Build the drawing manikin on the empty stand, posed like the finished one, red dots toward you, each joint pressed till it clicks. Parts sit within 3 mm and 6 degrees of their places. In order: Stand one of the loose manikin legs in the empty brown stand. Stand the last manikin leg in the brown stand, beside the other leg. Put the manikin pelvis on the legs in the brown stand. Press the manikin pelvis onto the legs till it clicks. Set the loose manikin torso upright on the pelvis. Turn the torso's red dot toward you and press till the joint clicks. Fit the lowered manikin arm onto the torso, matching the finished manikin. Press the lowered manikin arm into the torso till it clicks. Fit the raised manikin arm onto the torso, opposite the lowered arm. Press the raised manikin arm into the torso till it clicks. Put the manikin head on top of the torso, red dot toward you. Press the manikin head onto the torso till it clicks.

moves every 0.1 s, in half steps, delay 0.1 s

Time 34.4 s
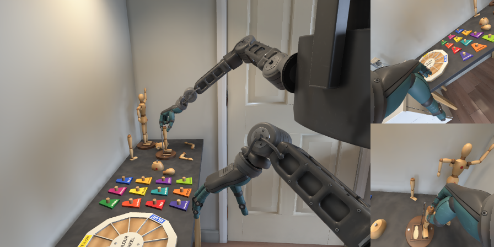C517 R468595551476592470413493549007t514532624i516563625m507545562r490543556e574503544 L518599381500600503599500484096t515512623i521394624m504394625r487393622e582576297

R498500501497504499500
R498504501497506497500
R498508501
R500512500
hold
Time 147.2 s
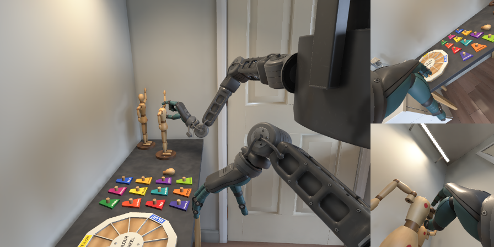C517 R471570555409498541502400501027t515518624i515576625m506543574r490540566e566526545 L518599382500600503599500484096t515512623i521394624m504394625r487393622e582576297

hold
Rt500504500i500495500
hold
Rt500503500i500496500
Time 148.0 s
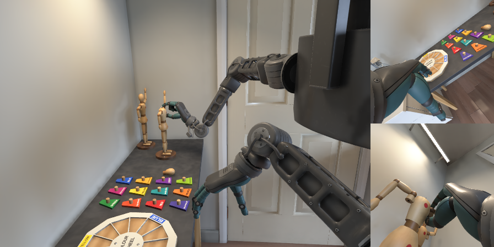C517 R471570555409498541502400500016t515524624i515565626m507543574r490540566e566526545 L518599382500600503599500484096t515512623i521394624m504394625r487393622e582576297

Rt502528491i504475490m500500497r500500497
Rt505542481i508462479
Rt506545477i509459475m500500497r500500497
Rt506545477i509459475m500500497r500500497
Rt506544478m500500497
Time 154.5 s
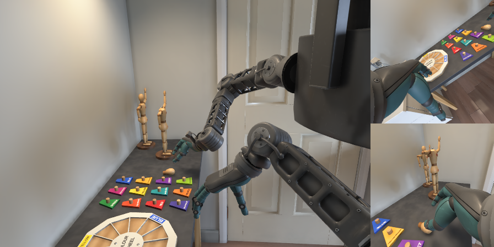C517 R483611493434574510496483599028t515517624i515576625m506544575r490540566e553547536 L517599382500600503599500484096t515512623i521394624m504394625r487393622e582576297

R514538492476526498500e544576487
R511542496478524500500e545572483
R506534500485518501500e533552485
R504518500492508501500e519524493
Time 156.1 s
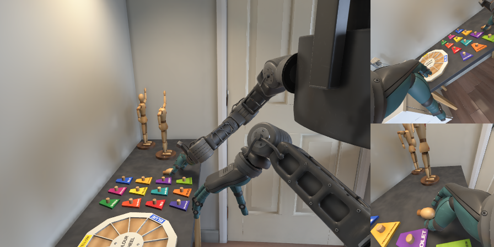C517 R479627492436576508512499599028t515517624i515576625m506544575r490540566e567574526 L518599382500600503599500484096t515512623i521394624m504394625r487393622e582576297

R500500500
Rt500505500i500496500
hold
Rt500505500i500496500
Rt500504500i500496500
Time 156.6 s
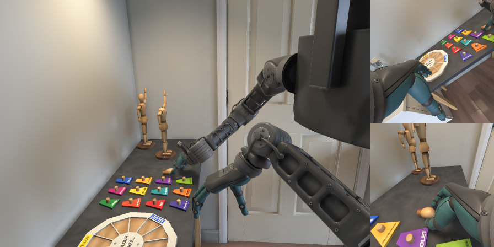C517 R479627492436576508512499599022t515521624i515573625m506544575r490540566e567574526 L518599382500600503599500484096t515512623i521394624m504394625r487393622e582576297

Rt500503500i500496500
Rt500503500i500496500
Rt500503500i500496500
Rt500504500i500496500
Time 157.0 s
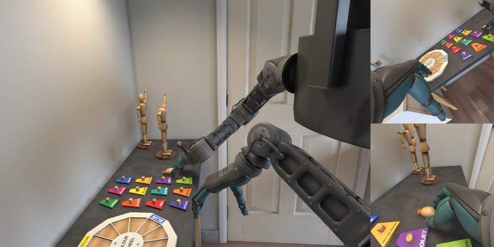C517 R479627492436576508512499599016t515525624i515569625m506544575r490540566e567574526 L518599382500600503599500484096t515512623i521394624m504394625r487393622e582576297

Ri500496500
Rt500502500i500498500
Rt500509498i501490498m500500498r500500499
Rt501517495i502483495m500500497r500500497
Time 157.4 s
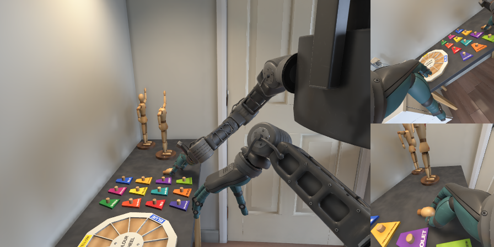C517 R479626492436576508512499599014t515527624i515567626m506544574r490540565e567574526 L518599382500600503599500484096t515512623i521394624m504394625r487393622e582576297

R500498500t502519494i503481494m500500497
R501486502t502520494i503480493m500500497r500500497e510504498
R499472503m500500497r500500497e518510496
R501464502m500500497e521514494
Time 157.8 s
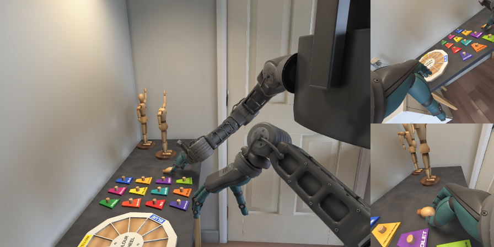C517 R479624493436576508512499599012t515528624i515566625m506544570r490541562e569575526 L518599382500600503599500484096t515512623i521394624m504394625r487393622e582576297

R501466502m500500497r500500497e521514492
R501480502e515510494
Rm500500497r500501497
hold
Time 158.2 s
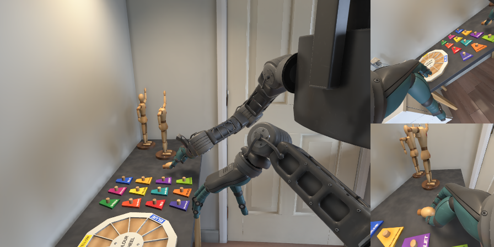C517 R479619493436576508512499599012t515528624i515566625m506544566r490541558e572577525 L518599382500600503599500484096t515512623i521394624m504394625r487393622e582576297

R500500500m500500497r500501498
R500496500
R504480500504496499500e507500502
R507464502509490496500m500501498r500501499e518500502
R511460502515480494500e526498505
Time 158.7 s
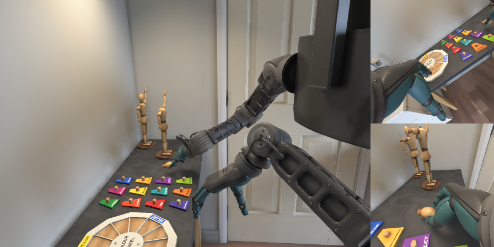C517 R480617493436577508510497599012t515528624i515566625m506544564r490542556e573577525 L517599382500600503599500484096t515512623i521394624m504394625r487393622e582576297

R512462504521474492500e522480519
R512464508524470491500e512458536
R509460514524468491500e501436547
R508460516524468491500
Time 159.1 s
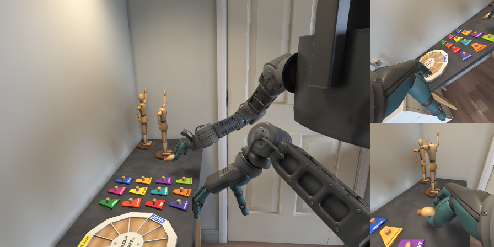C517 R482609494439579508491483598012t515528624i515566625m506545562r490543556e576569532 L518599382500600503599500484096t515512623i521394624m504394625r487393622e582576297

R507460519524468491500
R505460519524470491500
R502458523524470491500
R500456523524468491500e529438525
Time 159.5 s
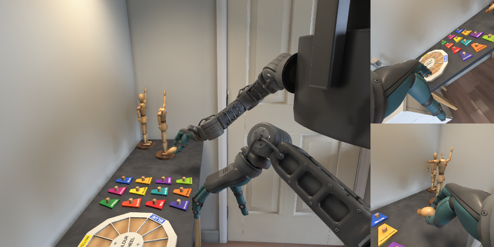C517 R484601497443582509468468589012t515528624i515566625m506545562r490543556e577552541 L518599382500600503599500484096t515512623i521394624m504394625r487393622e582576297

R500456523524468489500e560476512
R501458525524470491500e582510497
R500458528524470491500e587522486
R498456529526470490500e582520484
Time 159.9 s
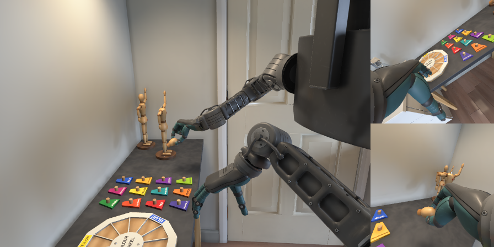C517 R484592502447584510446458573012t515528624i515566625m506545562r490543556e591551541 L518599382500600503599500484096t515512623i521394624m504394625r487393622e582576297

R498456529526468490500e574518481
R496458529525468493500e567516479
R496458529524468491500e556514479
R494458528524470491500e543510484
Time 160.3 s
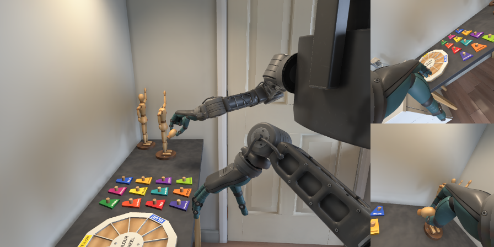C517 R483584507450586513429451551012t515528624i515566625m506545562r490543556e604554537 L518599382500600503599500484096t515512623i521394624m504394625r487393622e582576297

R494460528524470491500e534506487
R492462531524468491500e526502490
R493460533524468491500e519498493
R491460533524468491500e513494500
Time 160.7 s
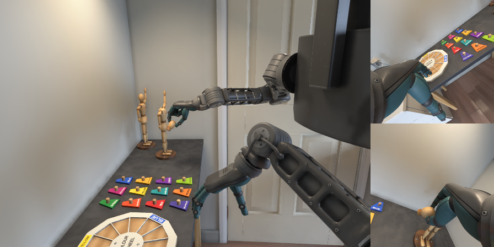C517 R482575513453587516417450525012t515528624i515566625m506545562r490543556e610554535 L518599382500600503599500484096t515512623i521394624m504394625r487393622e582576297

R490460531524470491500e503490503
R490462531524470491500e498488505
R490462531524468491500e494488507
R489464532524468491500e490492508
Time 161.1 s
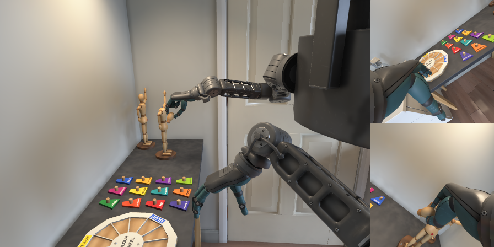C517 R480567520454587521411454498012t515528624i515566625m506545562r490543556e610552536 L518599382500600503599501484096t515512623i521394624m504394625r487393622e582576297

R489464532526470490500e484496508
R486466531526470490500e475502507
R486466531524468491500e468508506
R486468531524468489500e462514506
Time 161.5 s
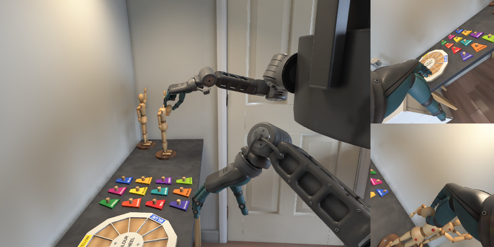C517 R477560526455585526412463470012t515528624i515566625m506545562r490543556e605552538 L518599382500600503599500484096t515512623i521394624m504394625r487393622e582576297

R484470532524468489500e453518505
R482472532524470491500e448518505
R482472532524470491500e450502508
R484474532526468490500e456482514
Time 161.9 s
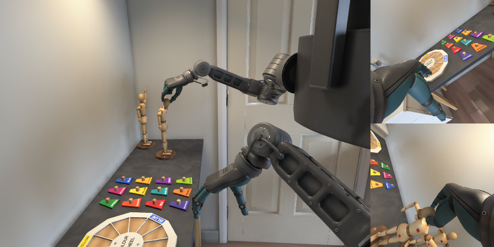C517 R474553533454583530420475446012t515528624i515566625m506545562r490543556e595555539 L518599382500600503599500484096t515512623i521394624m504394625r487393622e582576297

R482476532525468488500
R480480531524470489500
R479484529522470492500
R484500525519476493500
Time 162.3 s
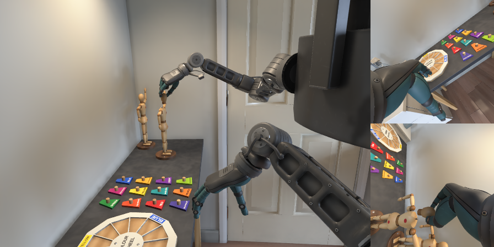C517 R470548539452581533433491426012t515528624i515566625m506545562r490543556e587549542 L518599382500600503599500484096t515512623i521394624m504394625r487393622e582576297

R488516519513486495500
R493516509507494497500
hold
R500500500
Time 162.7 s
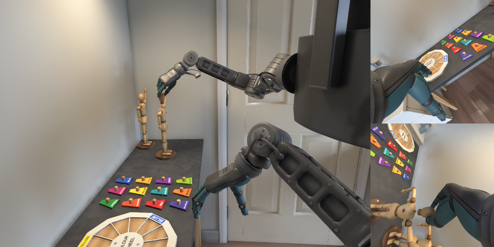C517 R468550542451580535441500419012t515528624i515566625m506545562r490543556e585547543 L518599382500600503599500484096t515512623i521394624m504394625r487393622e582576297

hold
hold
hold
R497508499497500499500
R497514497496500500500
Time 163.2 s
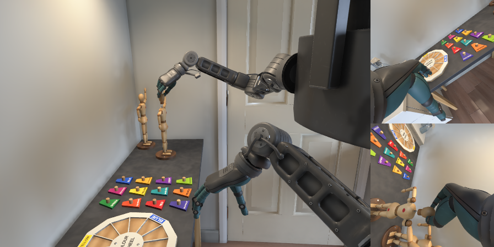C517 R468550542451580535441499419012t515528624i515566625m506545562r490543556e585547543 L518599382500600503599500484096t515512623i521394624m504394625r487393622e582576297

R499512496
hold
hold
hold
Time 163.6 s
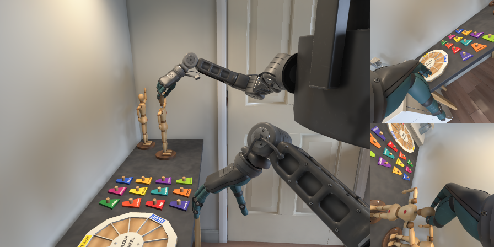C517 R467552542451580534441498419012t515528624i515566625m506545562r490543556e585548543 L518599382500600503599500484096t515512623i521394624m504394625r487393622e582576297

R500502500502500499500
R500504500
R500508500
R501512502e499510496
R503514501e498516494
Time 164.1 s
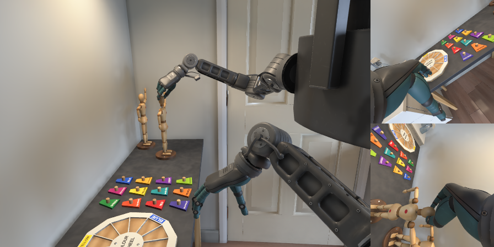C517 R467553542451580535441499419012t515528624i515566625m506545562r490543556e586548542 L518599382500600503599500484096t515512623i521394624m504394625r487393622e582576297

R503514501e500518494
R503514501e499512496
hold
hold
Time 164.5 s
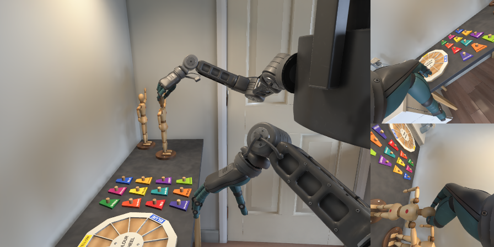C517 R467554542451580535441499419012t513528624i515566625m506545562r490543556e585551542 L517599382500600503599500484096t515512623i521394624m504394625r487393622e582576297

hold
R505516502499500503500
R505520502501500508500
R505520502500500506500
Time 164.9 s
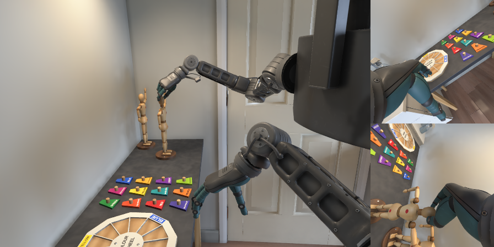C517 R467554542448578535441496419012t513528624i515567625m506545562r490543556e587553541 L517599382500600503599501484096t515512623i521394624m504394625r487393622e582576297

R505516502
R503508501
R500504500
R500504500
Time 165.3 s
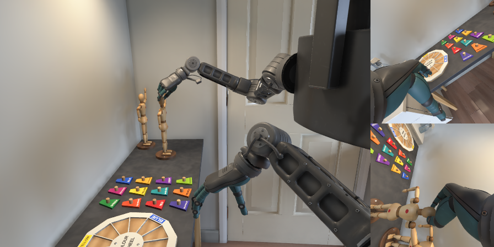C517 R468554542447578534441496419012t513528624i515566625m506545562r490543556e587553541 L517599382500600503599500484096t515512623i521394624m504394625r487393622e582576297

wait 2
Rt502510498i501490498
Rt499500500i500499500
Rt500498500i500502500
Rt500496500i500504500
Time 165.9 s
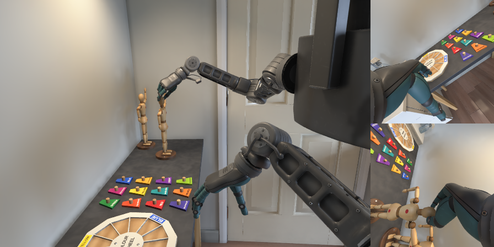C517 R468554542447578534441496419015t512527624i515568625m506545562r490543556e587553541 L518599382500600503599500484096t515512623i521394624m504394625r487393622e582576297

Rt501493500i500506500m500499503r500499502
Rt502494500i500506500m500499506r500499505
Ri500503500r500499506
Rm500500506r500499506
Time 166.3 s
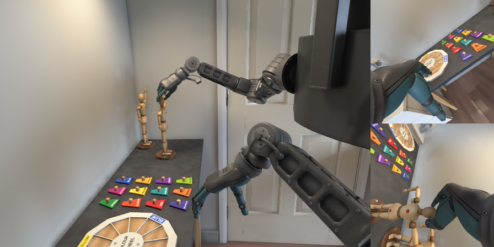C517 R468555542448578535441496419024t514520624i515574625m506544567r490541560e587553541 L518599382500600503599500484096t515512623i521394624m504394625r487393622e582576297

R499494498t501500500m500500506r500499505
R497484499504500499500m500500505r500499504
R497476497506500498500i500499500
R495474498505500496500
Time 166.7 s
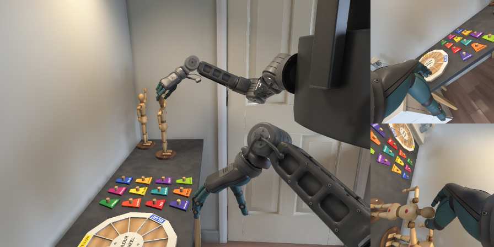C517 R467552542448578536441498419024t515520624i515574625m506544573r490540565e586552541 L518599382500600503599500484096t515512623i521394624m504394625r487393622e582576297

R497480499m500500501
hold
R500498500
hold
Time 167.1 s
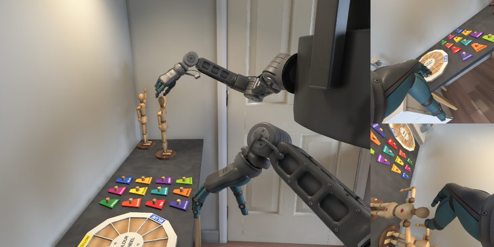C517 R467549542449578537441500419023t515520624i515574625m507544574r490540566e584550542 L518599382500600503599500484096t515512623i521394624m504394625r487393622e582576297

hold
Rt500504500i500495500
hold
Rt500504500i500495500
Rt500504500i500495500
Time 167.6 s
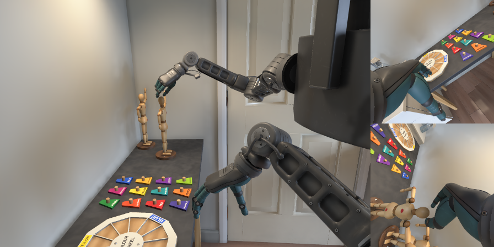C517 R467549542449578537441500419018t515524624i515569625m507544574r490540566e584550542 L518599382500600503599500484096t515512623i521394624m504394625r487393622e582576297

Ri500495500
Rt500504500i500495500
Rt500504500i501495500
Rt500504500i501495500
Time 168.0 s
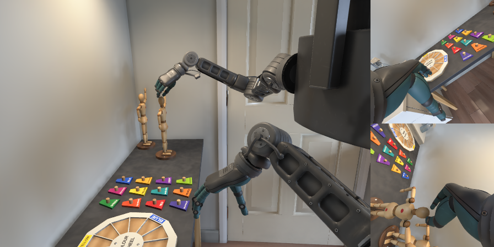C517 R467549542449578537441500419010t515528624i515564625m507544574r490540566e584550542 L518599382500600503599500484096t515512623i521394624m504394625r487393622e582576297

Rt500504500i501495500
Rt500504500i500495500
Rt500504500i500495500
Rt500504500i501495500
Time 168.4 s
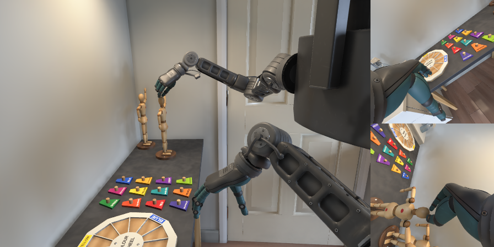C517 R467549542449578537441500419003t515533624i516558626m507544574r490540566e584550542 L518599382500600503599500484096t515512623i521394624m504394625r487393622e582576297

Rt500504500i501495500
Rt500504500i500499500
Rt500505500
Rt500505500
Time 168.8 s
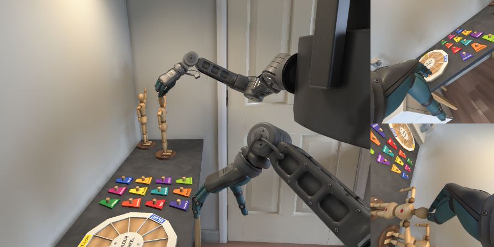C517 R467549542449578537441500419000t515536625i516556626m507544574r490540566e584550542 L518599382500600503599500484096t515512623i521394624m504394625r487393622e582576297

Rt500505500
Ri500498500
Rt502509497i502489497m500500499r500500499
Rt502510496i502486496m500500497r500500497
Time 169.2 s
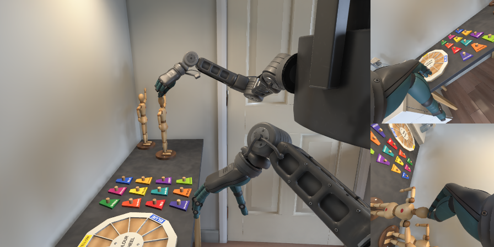C517 R467549542449578537441500419000t514541625i516555626m507544574r490540566e584550542 L518599382500600503599500484096t515512623i521394624m504394625r487393622e582576297

hold
R501506497t501507498i501492497m500500497r500500497
R502514499502500499500m500500498r500501498
R504524500
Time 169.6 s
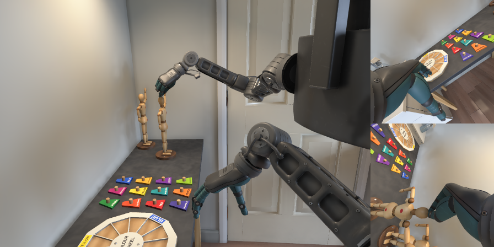C517 R467549542449577537441500419000t513541624i516552626m507544570r490540562e584550542 L517599382500600503599501484096t515512623i521394624m504394625r487393622e582576297

R506534504
R508542505
R508544505
R508542503
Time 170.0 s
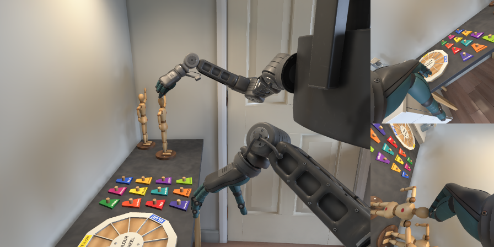C517 R467551542447576538441499419000t512543624i516554626m507544570r490541561e586552541 L517599382500600503599501484096t515512623i521394624m504394625r487393622e582576297

R507534502
R505522502
R501514502
R498508501
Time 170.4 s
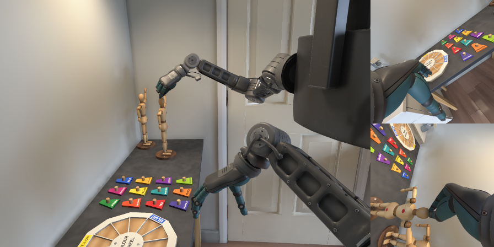C517 R467551542448577537441499419000t511543624i516553626m507544570r490541561e585552541 L517599382500600503599500484096t515512623i521394624m504394625r487393622e582577297

R498504501
hold
hold
R501500502500500500500t504504499i501494498r500500501
R501494502t504496500i500502500m500500502r500499502
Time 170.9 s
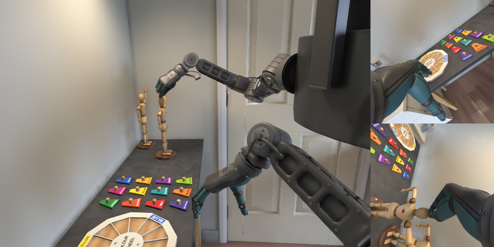C517 R467550541449578537441500419000t512542624i516553625m507544570r490541561e584551542 L517599382500600503599500484096t515512623i521394624m504394625r487393622e582576297

Rt503487500i499512500m500500504r500499504e501492502
Rt502485500i499515500r500499504
hold
Ri499506500
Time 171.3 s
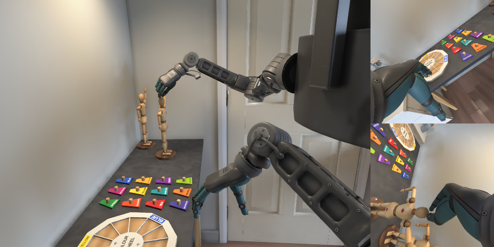C517 R467550542449578537441500419009t515530624i516564625m507544574r490540566e585550542 L518599382500600503599500484096t515512623i521394624m504394625r487393622e582576297

hold
R502496499t500495500i500505500
R512482491t500483500i500516500
R523462483t500472500i500528500
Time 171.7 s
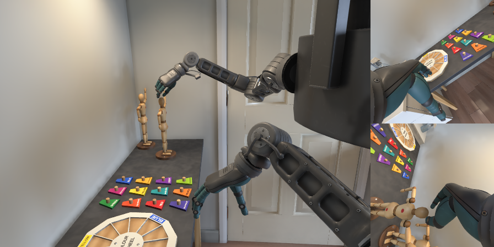C517 R468549542449578537441500419017t515524624i515570625m507544574r490540566e585550542 L518599382500600503599500484096t515512623i521394624m504394625r487393622e582576297

R536442471t500467499i500532498
R545430466t500476499i500523498
R550424462
R550424462
